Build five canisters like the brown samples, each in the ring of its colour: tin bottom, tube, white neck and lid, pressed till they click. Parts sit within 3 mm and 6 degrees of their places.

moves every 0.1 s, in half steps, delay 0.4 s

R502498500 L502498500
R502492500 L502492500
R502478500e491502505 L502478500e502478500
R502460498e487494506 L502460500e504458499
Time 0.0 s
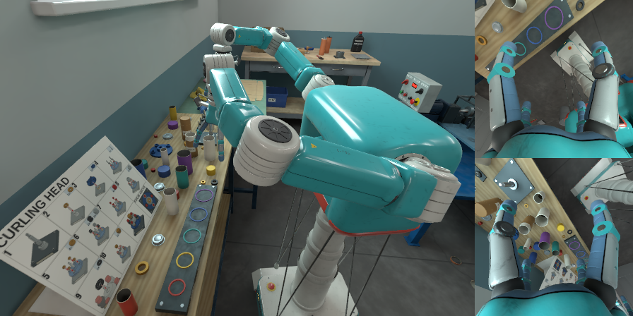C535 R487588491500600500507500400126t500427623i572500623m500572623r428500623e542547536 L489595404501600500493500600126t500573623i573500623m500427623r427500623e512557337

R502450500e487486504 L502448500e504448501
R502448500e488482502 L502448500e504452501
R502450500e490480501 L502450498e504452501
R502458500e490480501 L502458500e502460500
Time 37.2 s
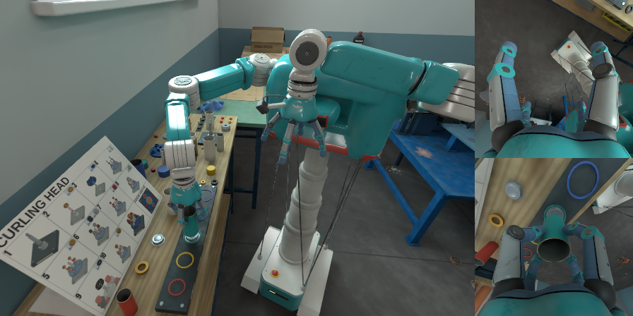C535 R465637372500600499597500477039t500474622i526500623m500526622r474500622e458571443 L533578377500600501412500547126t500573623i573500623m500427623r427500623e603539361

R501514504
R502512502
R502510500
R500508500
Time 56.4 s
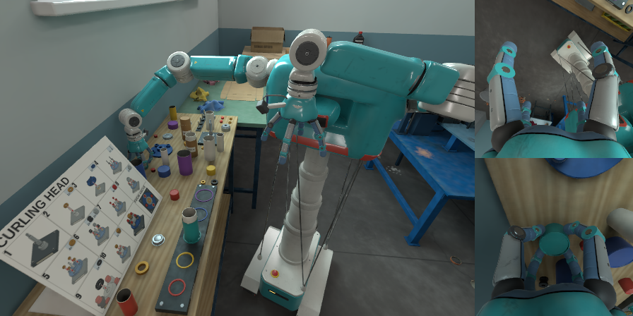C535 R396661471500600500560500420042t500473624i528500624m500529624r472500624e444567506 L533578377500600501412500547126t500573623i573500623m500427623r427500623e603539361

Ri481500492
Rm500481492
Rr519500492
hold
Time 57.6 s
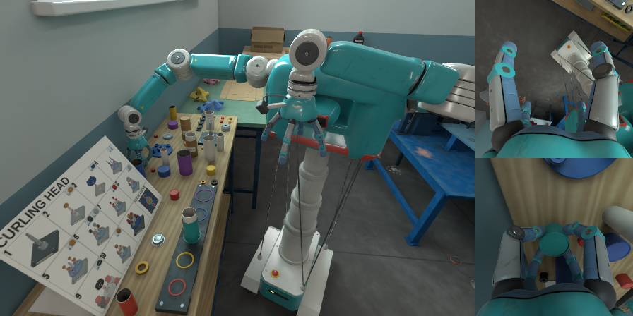C535 R397656470500600500560500420040t500474622i527500622m500527622r474500622e445565507 L533578377500600501412500547126t500573623i573500623m500427623r427500623e603539361

R534410458500488500500
R541424447500484500500
R549438436500482500500
R553452428500480500500
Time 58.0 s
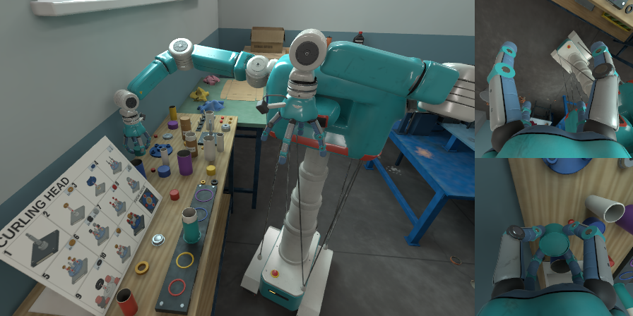C535 R399638467500600500562500422040t500474622i527500622m500527622r474500622e446556511 L533578377500600501412500547126t500573623i573500623m500427623r427500623e603539361

R556464422500478500500
R558478421500478500500
R561486419498478500500
R561492419498476500500e489508446
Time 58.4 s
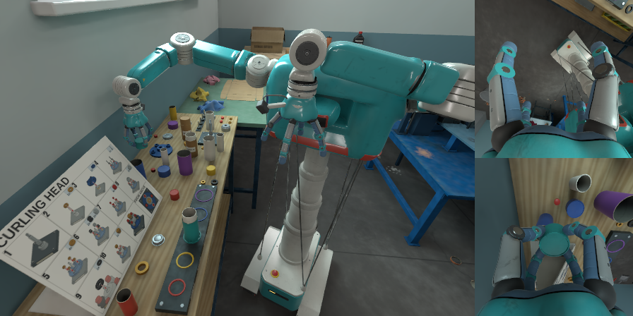C535 R408623454500600500571500430040t500474622i527500622m500527622r474500622e447550512 L533578377500600501412500547126t500573623i573500623m500427623r427500623e603539361

R561496417500476500500e489514440
R561498417500478500500e492516436
R563498419500478500500e494518433
R561496419500476500500
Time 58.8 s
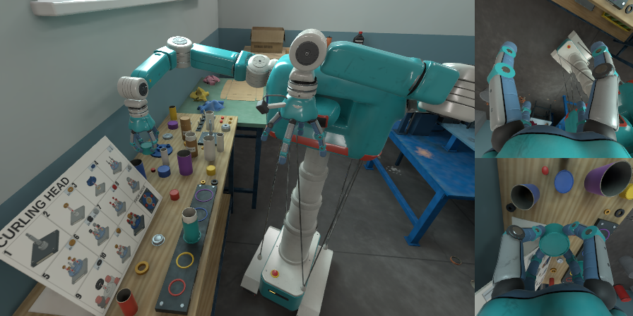C535 R421619436500600500582500443040t500474622i527500622m500527622r474500622e445552504 L533578377500600501412500547126t500573623i573500623m500427623r427500623e603539361

R561496419500476500500
R561496419498478500500
R561496419498478500500
R561498419500476500500
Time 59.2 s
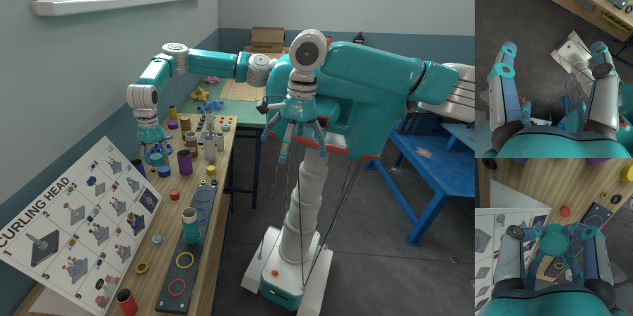C535 R432619420500600500590500456040t500474622i527500622m500527622r474500622e443555490 L533578377500600501412500547126t500573623i573500623m500427623r427500623e603539361

R561498419500476500500
R563500419500478500500
R560502421498478502500
R553504430498480502500
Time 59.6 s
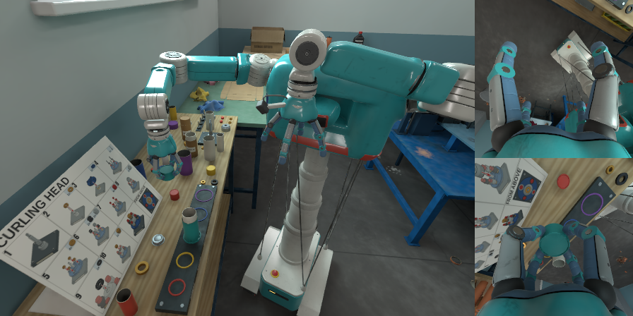C535 R446619399500600500597500474040t500474622i527500622m500527622r474500622e444559473 L533578377500600501412500547126t500573623i573500623m500427623r427500623e603539361

R544506441500484500500
R532510458500488500500
R522512473498492500500
R512512487498496500500
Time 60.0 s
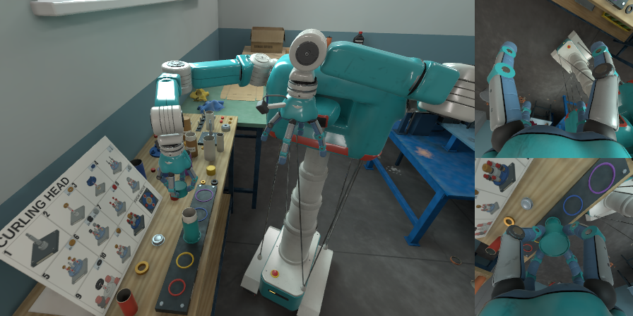C535 R459620381500600500600500491040t500474622i527500622m500527622r474500622e450562455 L533578377500600501412500547126t500573623i573500623m500427623r427500623e603539361

R504510497
R502506502
hold
R500498502
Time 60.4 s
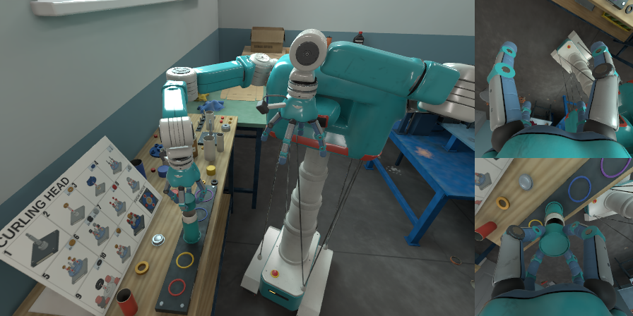C535 R465623373500600500600500499040t500474622i527500622m500527622r474500622e456564445 L533578377500600501412500547126t500573623i573500623m500427623r427500623e603539361

hold
hold
R499504506502500500500
R497510508504500501500
R497514508
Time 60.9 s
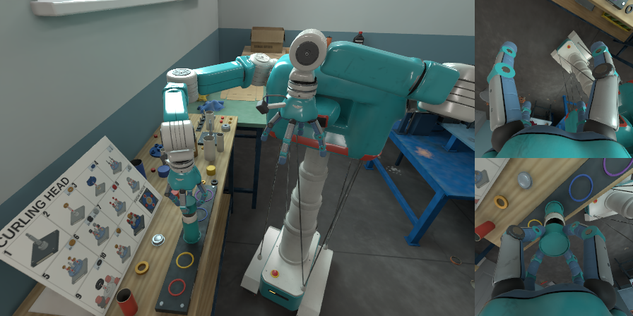C535 R465625372500600500600500500040t500474622i527500622m500527622r474500622e457565444 L533578377500600501412500547126t500573623i573500623m500427623r427500623e603539361

R499514504
R500512502
R500510502
R502508502i480499492m500480492r518499493
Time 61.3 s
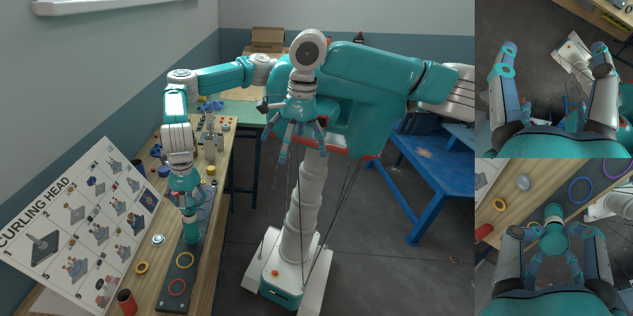C535 R465626373500600501600500500040t500474622i527500622m500527622r474500622e457566444 L533578377500600501412500547126t500573623i573500623m500427623r427500623e603539361

R502508502
R502506502
R502504502
R502502502
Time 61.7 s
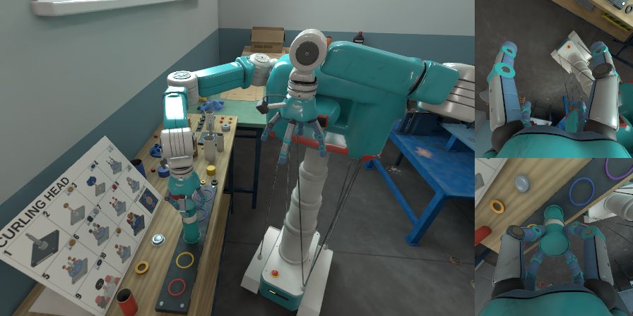C535 R464630374500600502600500500040t500474622i527500622m500527622r474500622e457567444 L533578377500600501412500547126t500573623i573500623m500427623r427500623e603539361

hold
hold
hold
R500504500
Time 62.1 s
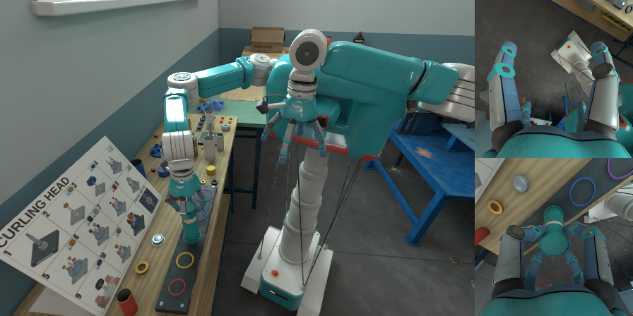C535 R464631374500600501600500500040t500474622i527500623m500527622r473500622e457568444 L533578377500600501412500547126t500573623i573500623m500427623r427500623e603539361

R500510500
R500512502
R500510502
R502510502
R502510502
